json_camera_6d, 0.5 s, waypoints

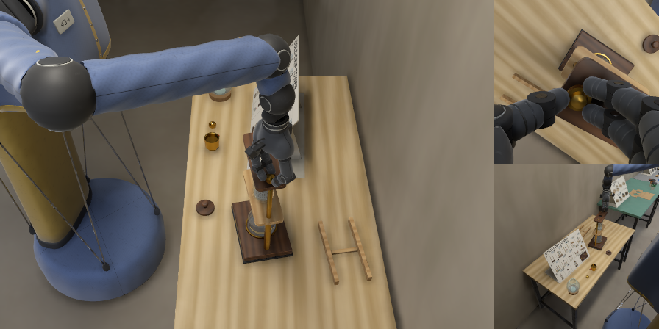R 61 27 1382, -1 65 76, -63 -59 50, 13, tips 0 -19 176, 15 15 177, -15 17 178. Base. Camera 1421, 1 -66 -75
{"arm": {"position": [0.061, 0.027, 1.382], "rotation": [-0.773, 0.476, -0.418, -0.634, -0.593, 0.497], "gripper": 0.013, "thumb": [0.000, -0.019, 0.176], "index": [0.015, 0.015, 0.177], "middle": [-0.015, 0.017, 0.178]}, "base": [0.000, 0.000, 0.000]}

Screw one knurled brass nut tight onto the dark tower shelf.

{"arm": {"position": [0.059, 0.026, 1.384], "rotation": [-0.965, -0.205, 0.165, 0.263, -0.732, 0.629], "gripper": 0.000, "thumb": [0.000, -0.007, 0.171], "index": [0.015, 0.009, 0.175], "middle": [-0.015, 0.008, 0.175]}, "base": [0.000, -0.001, 0.000]}
